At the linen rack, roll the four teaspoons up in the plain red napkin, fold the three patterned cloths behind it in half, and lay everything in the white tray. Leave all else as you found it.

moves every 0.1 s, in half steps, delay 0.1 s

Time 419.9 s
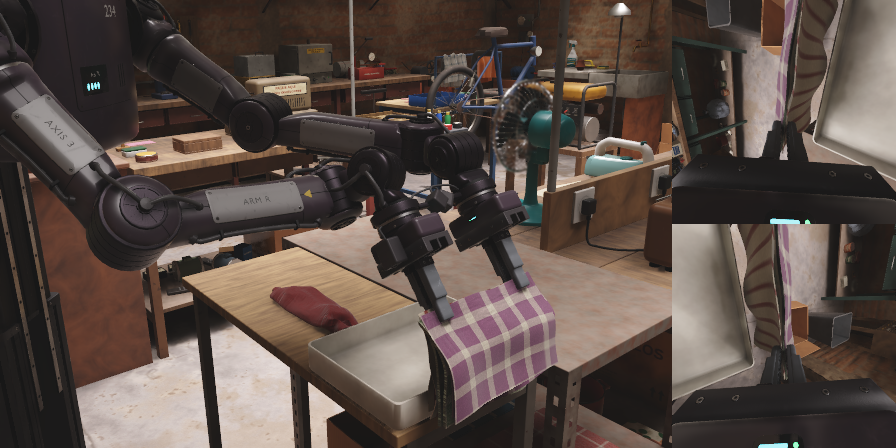C518 R529592436535581453549441436008e436550423 L561592459535581453451558565008e462537525

R477518529505502504500 L478518526504502503500
R475520530506502503500 L475520530505502502500
R475520530506502503500 L475522530506502503500
R477520529505502502500 L477520529505502504500
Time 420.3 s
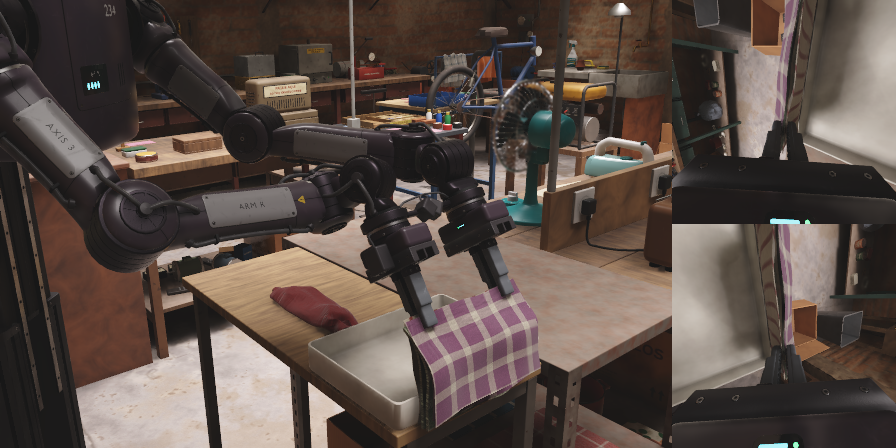C518 R525597442532584456550445433008e434552426 L556597465533584456450555567008e459542527

R478520526505502504500 L477520529505500504500
R478522526505500504500 L477524529505500504500
R477522529506500503500 L477522529506500503500
R477522529506500503500 L477522529506500503500
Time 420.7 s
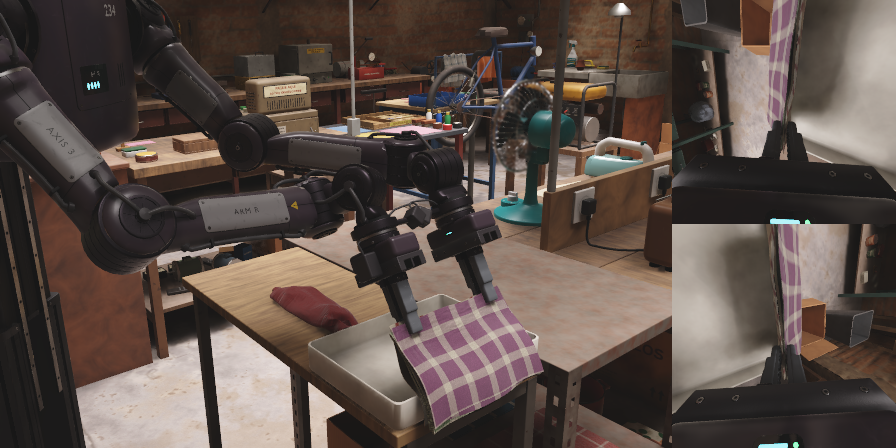C518 R520602448530586458551449431008e432554429 L552602471530586458449551569008e456547530

R477520529506500503500 L477522529
R478520526 L476522527504502503500
R478522526504500503500 L478522526504502503500
R480520525 L481522524504500503500
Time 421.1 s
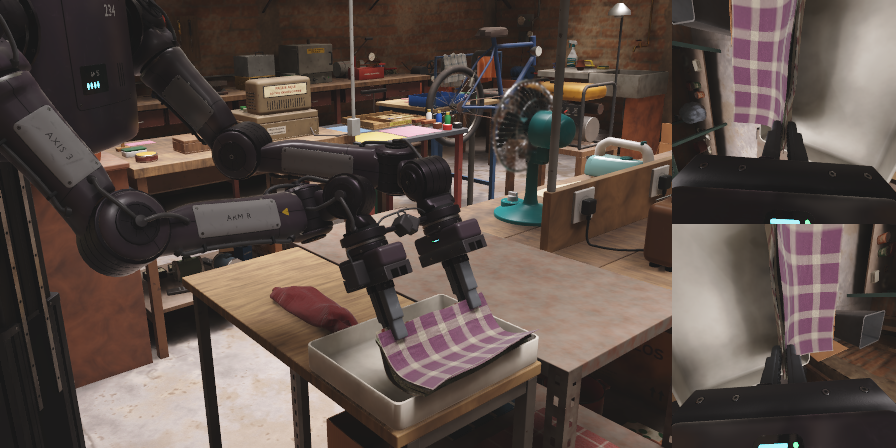C518 R516608454528588461552452429008e429556432 L547607477528588461448548571008e452551534

R482520521 L482520521
R483520519 L481520520
R483518519 L481518520
R481516520 L484518520
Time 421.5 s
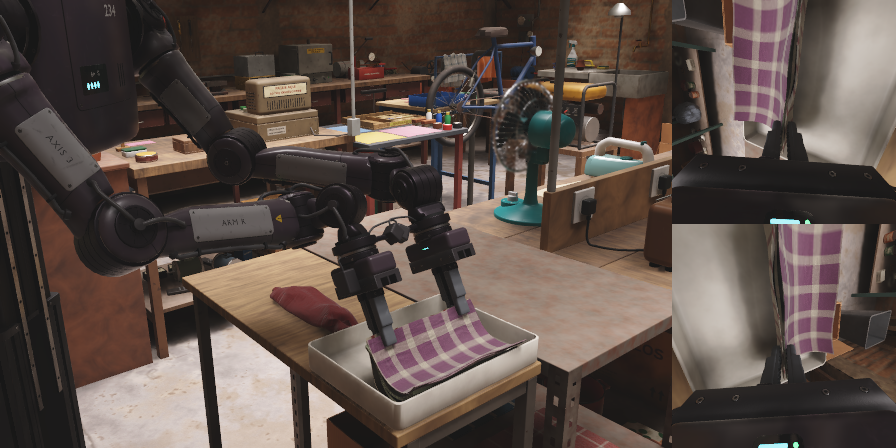C518 R513613459528588462552453429008e427558435 L544613482528588462448547571008e449554537

R483516519 L486516519
R485516518 L485518518
R484516516 L485516515
R484516516 L484518516
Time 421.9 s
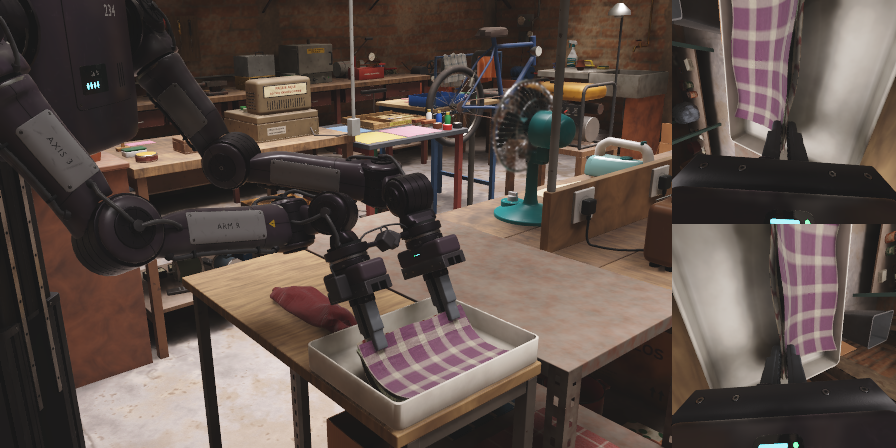C518 R510617463528588462552452429008e426559438 L541617486528588461448547571008e446557539

R485518515 L485518518
R485518515 L486518517
R490512510 L490514510
hold
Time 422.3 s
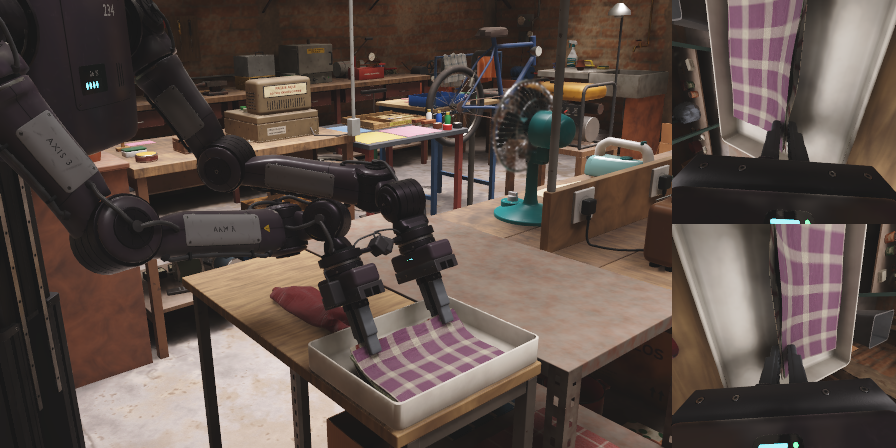C518 R508620466529587461551451429010e424559441 L539619489529587461449549571009e443559542

hold
hold
R494498501502500504510e500500512 L493504504504500503510
R494496501501500502516 L493502504501500502517
R495496503 L494500506
